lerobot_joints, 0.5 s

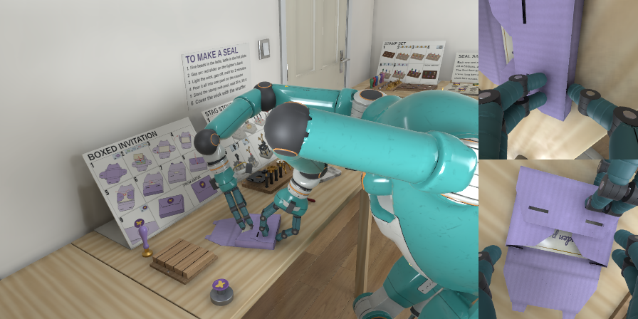R joints 116 57 -90 89 119 -86 -38, 481 -129 65, -37 9 -93, 1 100 9, 121, tips 0 -71 146, 12 66 147, -12 67 147. L joints 136 27 -107 122 62 -65 119, 405 -64 29, 44 -12 -89, -86 24 -46, 22, tips 0 19 145, 12 -20 146, -12 -20 146. Torso joints 368. Base. Camera 503 808 607, -2 -93 -37, -100 5 -7
{"right_j1.pos": 116.0, "right_j2.pos": 56.8, "right_j3.pos": -89.5, "right_j4.pos": 88.5, "right_j5.pos": 118.7, "right_j6.pos": -85.8, "right_j7.pos": -37.8, "right_grip.pos": 96, "right_thumb_x.pos": 0.0, "right_thumb_y.pos": -71.2, "right_thumb_z.pos": 145.6, "right_index_x.pos": 11.5, "right_index_y.pos": 66.2, "right_index_z.pos": 146.7, "right_middle_x.pos": -11.5, "right_middle_y.pos": 67.1, "right_middle_z.pos": 146.8, "left_j1.pos": 136.4, "left_j2.pos": 27.0, "left_j3.pos": -107.5, "left_j4.pos": 122.3, "left_j5.pos": 62.4, "left_j6.pos": -64.9, "left_j7.pos": 118.6, "left_grip.pos": 17, "left_thumb_x.pos": 0.0, "left_thumb_y.pos": 18.8, "left_thumb_z.pos": 145.3, "left_index_x.pos": 11.5, "left_index_y.pos": -20.2, "left_index_z.pos": 146.3, "left_middle_x.pos": -11.5, "left_middle_y.pos": -19.9, "left_middle_z.pos": 146.1, "t1.pos": 368.1, "forward.pos": 0.0, "left.pos": 0.0, "turn_left.pos": 0.0}

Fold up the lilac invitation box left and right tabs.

{"right_j1.pos": 115.3, "right_j2.pos": 56.2, "right_j3.pos": -88.3, "right_j4.pos": 84.6, "right_j5.pos": 114.1, "right_j6.pos": -87.8, "right_j7.pos": -61.4, "right_grip.pos": 66, "right_thumb_x.pos": 0.0, "right_thumb_y.pos": -55.3, "right_thumb_z.pos": 145.8, "right_index_x.pos": 11.5, "right_index_y.pos": 42.4, "right_index_z.pos": 146.6, "right_middle_x.pos": -11.5, "right_middle_y.pos": 44.0, "right_middle_z.pos": 146.7, "left_j1.pos": 135.7, "left_j2.pos": 26.7, "left_j3.pos": -107.9, "left_j4.pos": 121.5, "left_j5.pos": 62.6, "left_j6.pos": -64.2, "left_j7.pos": 118.0, "left_grip.pos": 6, "left_thumb_x.pos": 0.0, "left_thumb_y.pos": 16.8, "left_thumb_z.pos": 144.3, "left_index_x.pos": 11.5, "left_index_y.pos": -17.2, "left_index_z.pos": 146.3, "left_middle_x.pos": -11.5, "left_middle_y.pos": -16.9, "left_middle_z.pos": 146.0, "t1.pos": 369.1, "forward.pos": -0.1, "left.pos": -0.1, "turn_left.pos": 0.0}
